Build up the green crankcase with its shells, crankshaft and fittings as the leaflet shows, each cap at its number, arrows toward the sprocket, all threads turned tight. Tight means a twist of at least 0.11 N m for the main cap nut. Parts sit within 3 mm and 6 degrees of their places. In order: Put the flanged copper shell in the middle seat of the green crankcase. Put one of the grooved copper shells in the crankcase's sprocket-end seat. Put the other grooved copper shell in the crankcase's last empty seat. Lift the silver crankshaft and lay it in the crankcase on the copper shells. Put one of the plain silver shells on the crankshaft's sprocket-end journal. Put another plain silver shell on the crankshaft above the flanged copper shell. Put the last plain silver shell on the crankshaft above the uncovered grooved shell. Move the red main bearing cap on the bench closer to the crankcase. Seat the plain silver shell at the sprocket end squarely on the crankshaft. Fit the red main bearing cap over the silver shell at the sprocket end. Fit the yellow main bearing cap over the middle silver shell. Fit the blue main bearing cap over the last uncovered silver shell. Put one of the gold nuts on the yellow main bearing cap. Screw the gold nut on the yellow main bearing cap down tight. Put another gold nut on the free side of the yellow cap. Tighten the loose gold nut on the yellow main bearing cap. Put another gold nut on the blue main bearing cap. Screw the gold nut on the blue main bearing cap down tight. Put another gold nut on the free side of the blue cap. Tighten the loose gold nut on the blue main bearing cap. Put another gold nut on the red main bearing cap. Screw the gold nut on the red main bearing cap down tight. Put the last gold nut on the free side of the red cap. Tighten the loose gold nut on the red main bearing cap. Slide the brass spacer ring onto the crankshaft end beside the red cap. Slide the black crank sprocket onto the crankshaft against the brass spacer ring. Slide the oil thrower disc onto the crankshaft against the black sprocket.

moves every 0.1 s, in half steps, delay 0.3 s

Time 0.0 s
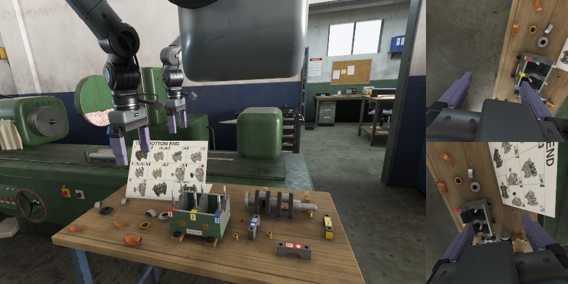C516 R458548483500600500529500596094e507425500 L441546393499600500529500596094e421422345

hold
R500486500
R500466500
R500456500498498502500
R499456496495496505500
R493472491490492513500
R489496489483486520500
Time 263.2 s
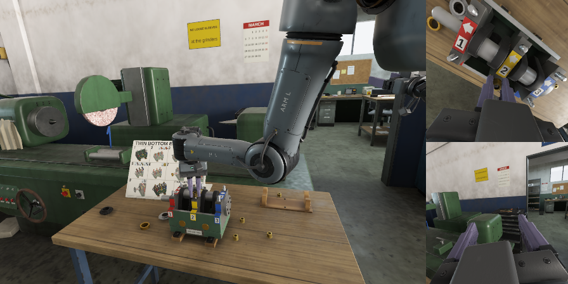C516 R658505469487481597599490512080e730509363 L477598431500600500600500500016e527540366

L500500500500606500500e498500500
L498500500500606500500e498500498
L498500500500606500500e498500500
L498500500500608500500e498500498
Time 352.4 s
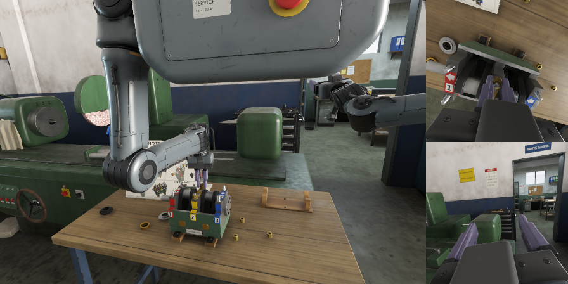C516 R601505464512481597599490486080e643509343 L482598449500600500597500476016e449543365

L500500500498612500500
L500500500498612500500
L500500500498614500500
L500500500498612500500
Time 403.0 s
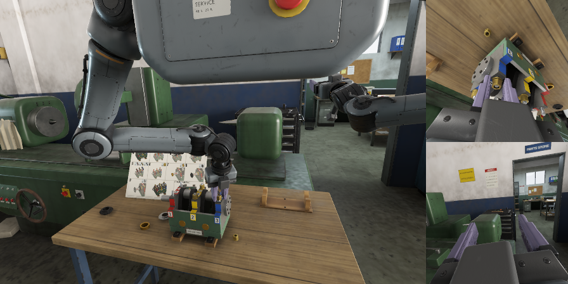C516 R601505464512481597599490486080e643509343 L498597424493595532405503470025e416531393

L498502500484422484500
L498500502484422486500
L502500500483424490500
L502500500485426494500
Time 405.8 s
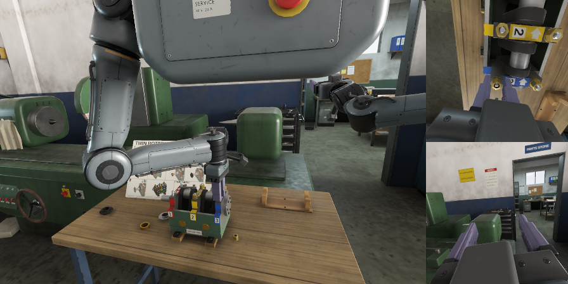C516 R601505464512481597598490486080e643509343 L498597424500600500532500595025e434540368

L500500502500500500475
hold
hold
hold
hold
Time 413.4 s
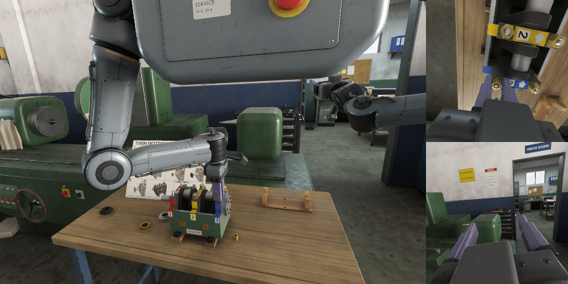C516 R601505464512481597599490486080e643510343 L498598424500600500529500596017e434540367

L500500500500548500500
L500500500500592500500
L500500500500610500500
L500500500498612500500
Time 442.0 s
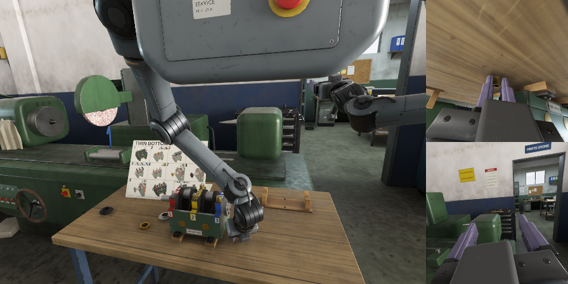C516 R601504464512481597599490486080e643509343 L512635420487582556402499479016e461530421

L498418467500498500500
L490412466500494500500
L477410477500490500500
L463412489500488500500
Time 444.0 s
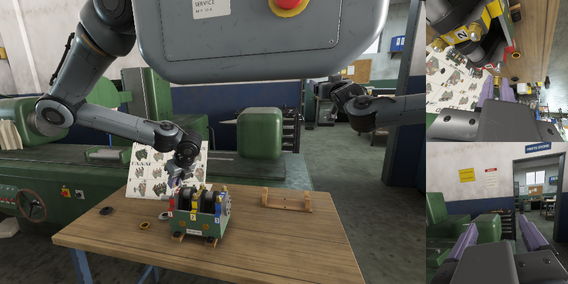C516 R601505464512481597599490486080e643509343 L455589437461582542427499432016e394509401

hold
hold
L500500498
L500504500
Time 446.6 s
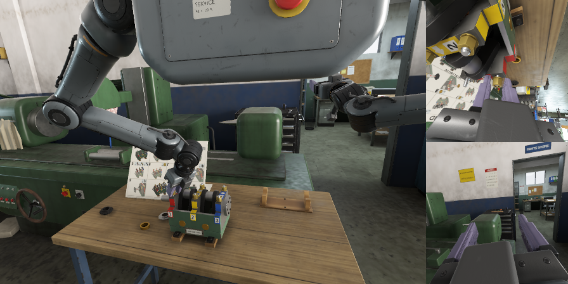C516 R601505464512481597599490486080e643510343 L455597437461582542427500432025e396511404

L504502501500460470500
L504502503500460470500
L502500502498458471500
L499500504495454473500
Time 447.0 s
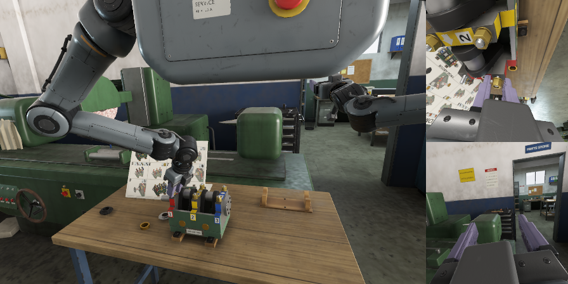C516 R601505464512481597599490486080e643509343 L456597437469589533446512416025e395517382

L500502502493452473500
L500500502491450473500
L500500502489444474500
L504500503487442476500
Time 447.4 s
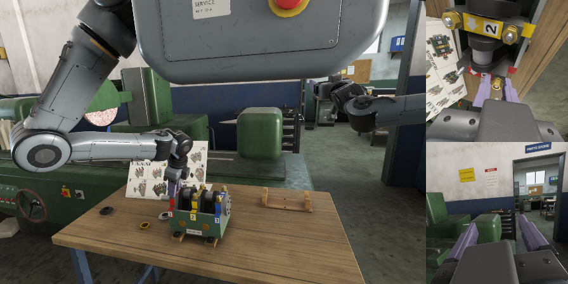C516 R601505464512481597599490486080e643509343 L455597437479595522476517404025e409526357

L504498503487440478500
L506498503488438482500e580516524
L505498505493432489500
L503498504499426496500
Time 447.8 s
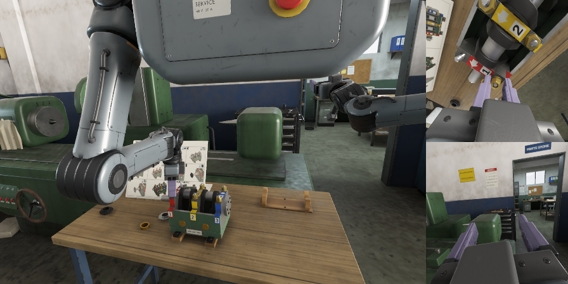C516 R601505464512481597598490486080e643509343 L455598437492599507520509402025e445536343

L502500502500424500500
L502500500500422500500
L502500500500420500500
L500500500500420500500e472502513
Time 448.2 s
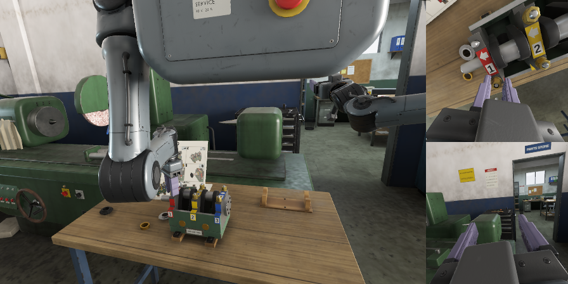C516 R601505464512481597599490486080e643509343 L455598437501600500572500431025e454539347

L500500502500422500500
L500498502500422500500
L502500500500422500500
L500500500500422500500
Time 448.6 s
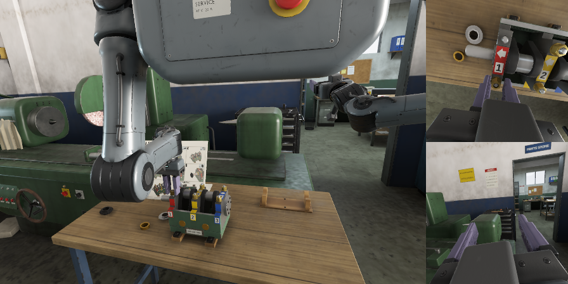C516 R601505464512481597599490486080e643509343 L455598437501600500598499478025e451539348

L500500500500422500500
L500500500500422500500
L500500500500422500500
L500500500500422500500
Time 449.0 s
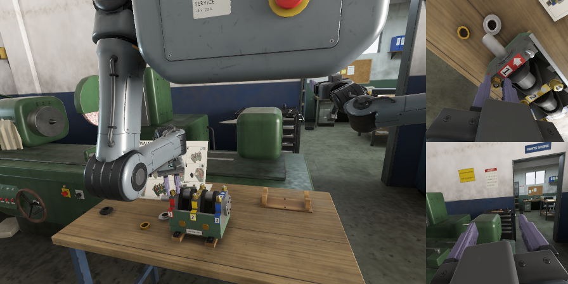C516 R601505464512481597599490486080e643509343 L455598437501600500593499538025e447539351

L500500500500420500500
L500500500500420500500
L500500500500422500500
L500500502500426500500e486500512
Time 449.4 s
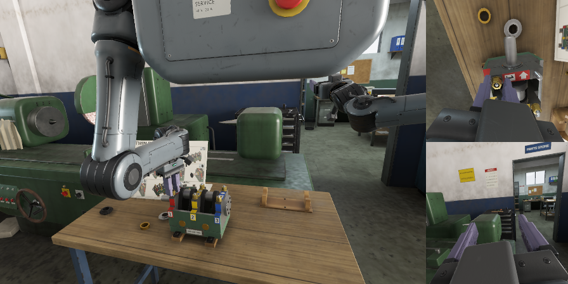C516 R601505464512481597599490486080e643509343 L455598437500600500548499588025e443540355

L500500500500442500500
L500500500500460500500e500500498
L500500500500478500500
hold
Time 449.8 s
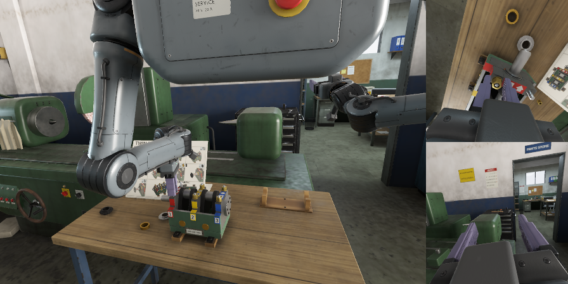C516 R601505464512481597599490486080e643510343 L455598437500600500492500600025e440540358

hold
L500498500500502500475
L500500500
hold
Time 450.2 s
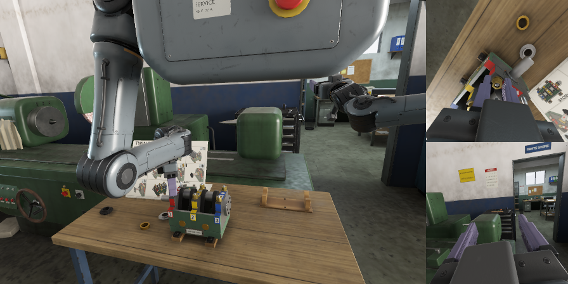C516 R601505464512481597599490486080e643510343 L455598437500600500478500598025e440540357

hold
hold
hold
L500500500500508500500
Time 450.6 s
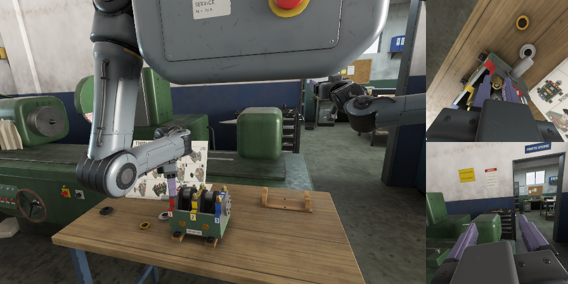C516 R601505464512481597599490486080e643510343 L455598437500600500479500598025e440540357

L500500500500548500500
L500500498498590500500
L500500498498608500500
L500500498498612500500
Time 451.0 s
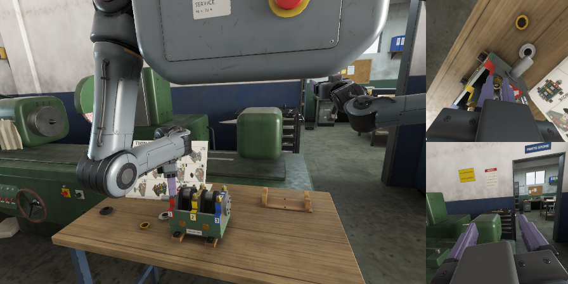C516 R601505464512481597599490486080e643510343 L455598437500600500487500599016e441540356

L500500498498614500500
L500500500498612500500
L498500500498612500500
L498500500500612500500
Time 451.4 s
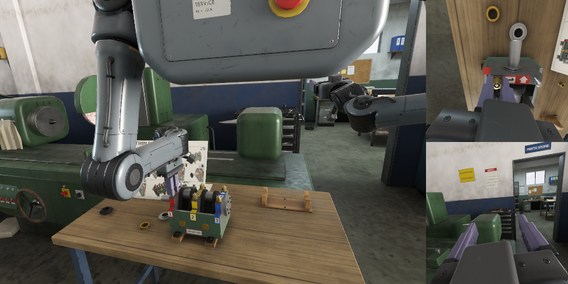C516 R601505464512481597599490486080e643510343 L455598437500600500555500584016e446540352

L500500500500612500500
L500500500498614500500
L500500500498614500500
L500500500500612500500
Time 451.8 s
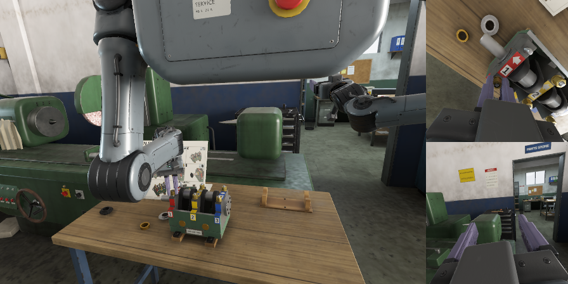C516 R601505464512481597599490486080e643510343 L455598437501600500599499512016e451539348

L500500500500612500500
L500500500498612500500
L500500500498612500500
L500500500500612500500
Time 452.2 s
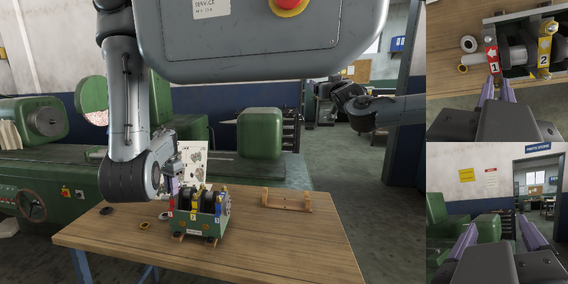C516 R601505464512481597599490486080e643510343 L455598437500600500566500424016e458539346

L500500500498614500500
L500500500498606500500
L500500500500564500500
hold
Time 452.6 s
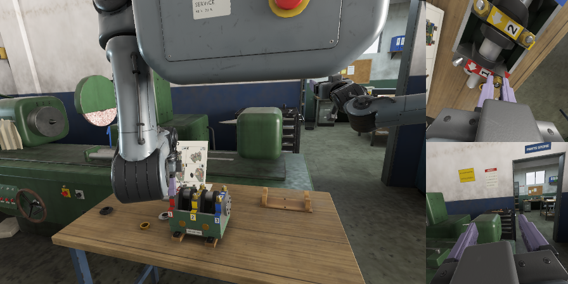C516 R601505464512481597599490486080e643510343 L455598437500600500485500401016e463539348

hold
L500500500500500500510
L500498500500500500509
hold
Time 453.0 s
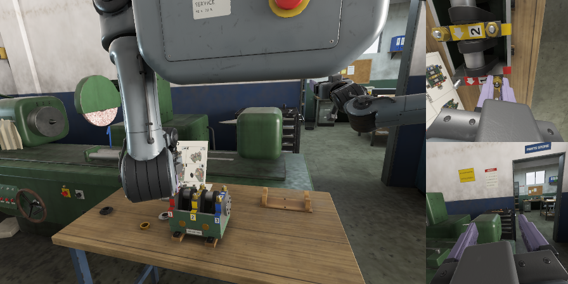C516 R601505464512481597599490486080e643510343 L455598437500600500448500415016e464539348

hold
L500500500500492500500
L500498500500452500500
L500496500500408500500
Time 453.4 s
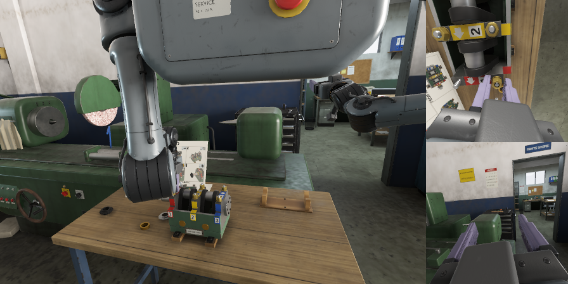C516 R601505464512481597599490486080e643510343 L455598437500600500447500415025e464539348

L500498500500390500500
L500498500500386502500
L500500500500388502500e464498495
L500500500500388500500
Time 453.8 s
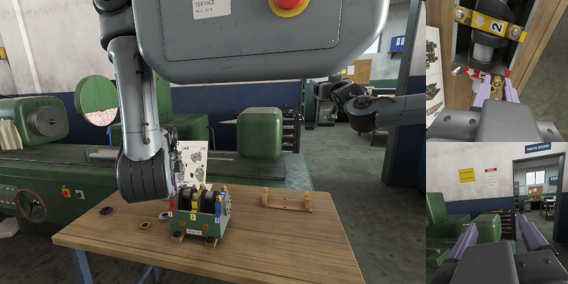C516 R601505464512481597599490486080e643510343 L455597437500600500492500400025e463539347

L502500500502388500500
L502500500502386500500
L498500500500386500500
L500500500500388500500
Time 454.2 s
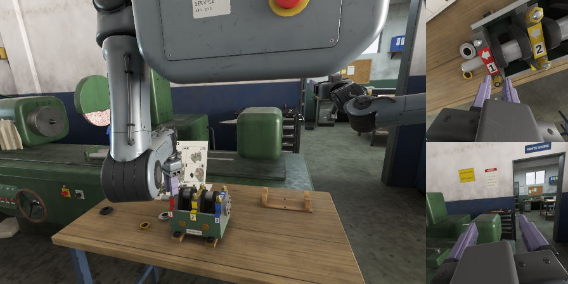C516 R601505464512481597599490486080e643509343 L455597437500600500571499430025e457539347

L500500500500388502500
L500500498500386502500
L500500500500386500500
L500500502502388500500
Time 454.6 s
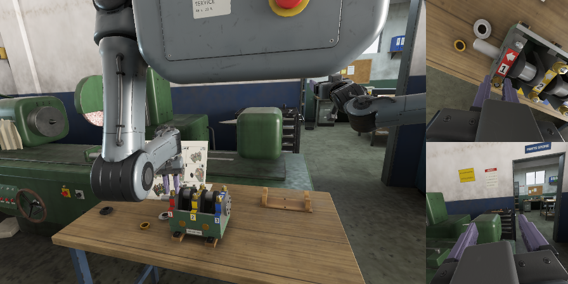C516 R601505464512481597599490486080e643509343 L455597437500600500600500510025e452539348

L502500500502388500500e469504524
L500500500500388500500
L500500500500388500500
L500500500500388500500
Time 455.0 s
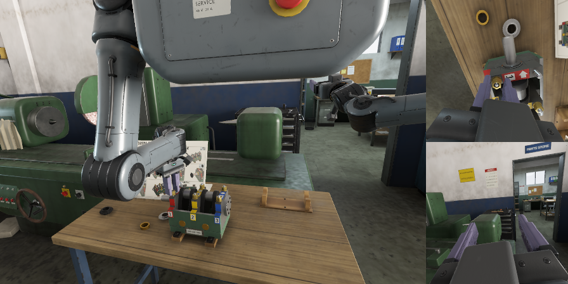C516 R601505464512481597598490486080e643509343 L455597437500600500556500583025e446539351

L500500498500386500500e482500518
L500500500500386500500e491500509
L500500500500388502500e496500503
L500500500500388502500e500500498
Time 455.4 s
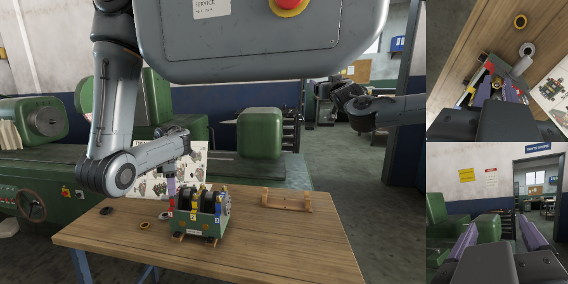C516 R601505464512481597599490486080e643510343 L455597437500600500473500596025e440540357

L500502500502386500500e504500499
L500504500502394500500e504502503
L502502500500436500500
L500500500500478500500
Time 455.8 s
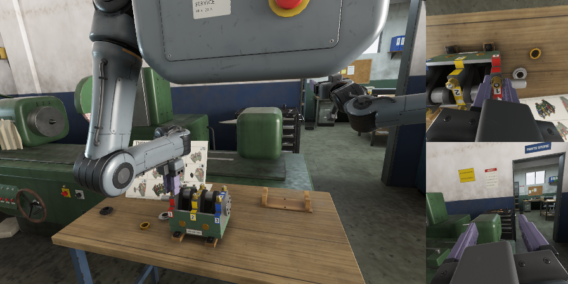C516 R601505464512481597598490486080e643509343 L455597437500600499409500542025e438540358

hold
hold
L500502500500500500475
hold
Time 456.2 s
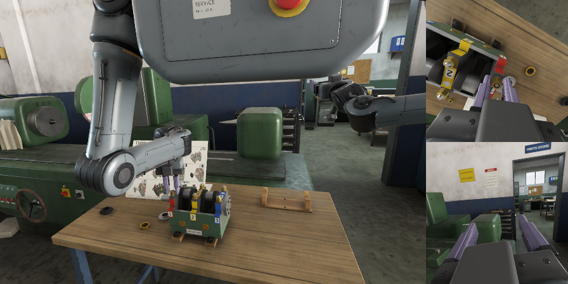C516 R601505464512481597599490486080e643510343 L455598437500600500400500502025e439540358

hold
hold
hold
hold
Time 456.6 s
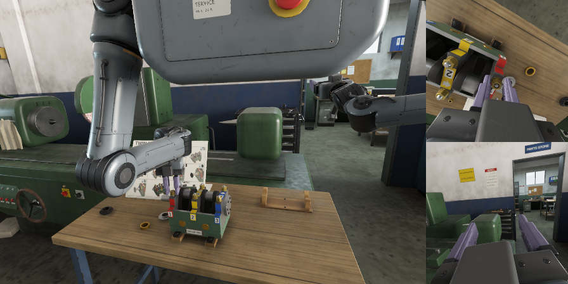C516 R601505464512481597599490486080e643510343 L455598437500600500400500502020e439540358

L500498500500508500500
L500498500500546500500
L500500500498586500500
L500500500498604500500
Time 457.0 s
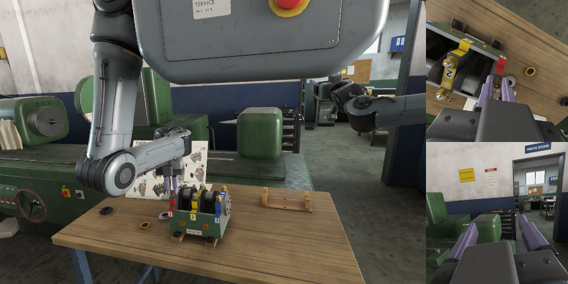C516 R601505464512481597599490486080e643510343 L455598437500600500400500503016e439540358

L500500500500606500500
L500500500500606500500
L502500500498606500500
L502500500498606500500
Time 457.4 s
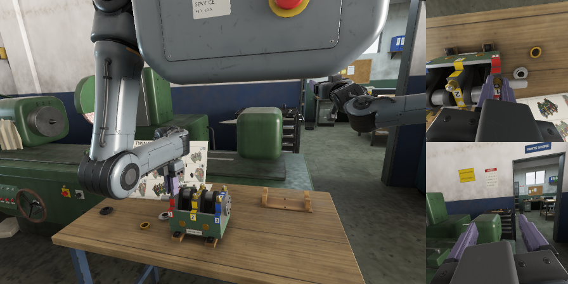C516 R601505464512481597599490486080e643509343 L455598437500600500422500563016e442540355

L502500500498606500500
L502500500498604498500
L502500498498606498500
L502500498498606500500
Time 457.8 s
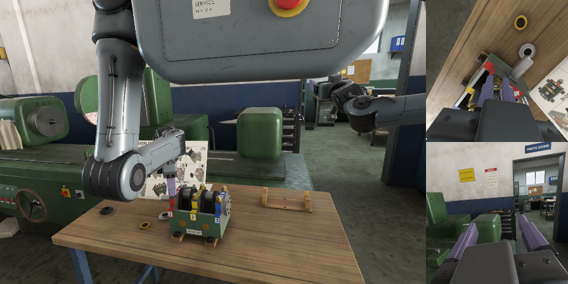C516 R601505464512481597599490486080e643510343 L455598437500600500493500600016e447539350

L502500498498606500500
L502500498498606500500
L502500498498606500500
L500500498496604499500
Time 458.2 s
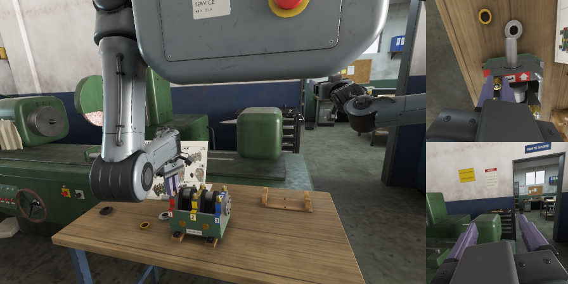C516 R601505464512481597599490486080e643510343 L455598437500600501568500574016e452539347

L500500498496606499500
L500500498498606500500
L500500498498606500500
L500500498498604500500
